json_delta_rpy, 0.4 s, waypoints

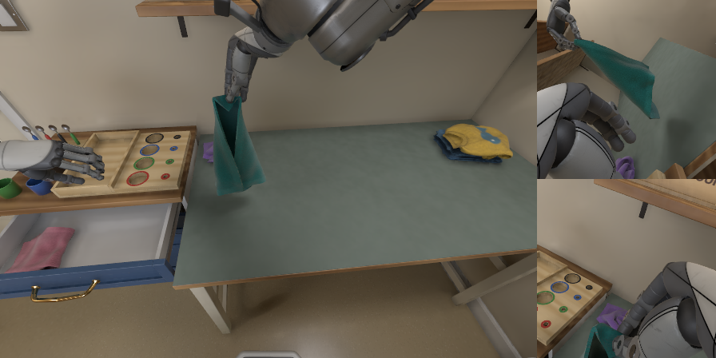R 568 79 1182, -3 35 -94, 96 27 8, 1, tips 18 47 131, 18 64 135, 7 64 135, -11 54 129. L 515 442 1002, 35 -32 -88, -10 92 -37, 45, tips 14 -21 134, 25 -81 136, 7 -81 135, -12 -82 131. Base. Head 0 46. Camera 135 3 1391, 69 0 -72, 0 -100 0

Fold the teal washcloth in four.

{"right": {"position": {"x": -0.7, "y": 10.6, "z": -1.7}, "rotation": {"roll": 1.4, "pitch": 2.4, "yaw": -8.0}, "grip": 0.00, "thumb": {"thumb_x": 3.0, "thumb_y": 28.2, "thumb_z": -15.2}, "index": {"index_x": 3.1, "index_y": -20.8, "index_z": -9.3}, "middle": {"middle_x": -0.2, "middle_y": -11.3, "middle_z": -5.2}, "ring": {"ring_x": 0.0, "ring_y": -1.0, "ring_z": 0.0}}, "left": {"position": {"x": 0.1, "y": -0.1, "z": 0.3}, "thumb": {"thumb_x": 0.4, "thumb_y": 0.3, "thumb_z": 0.0}, "index": {"index_x": 0.0, "index_y": -0.1, "index_z": 0.0}, "middle": {"middle_x": -0.7, "middle_y": 0.2, "middle_z": 0.0}, "ring": {"ring_x": 0.0, "ring_y": -0.1, "ring_z": 0.0}}, "base": {"forward": 0.0, "left": 0.1, "turn_left": 0.0}, "head": {"pan": 0.3, "tilt": -0.4}}
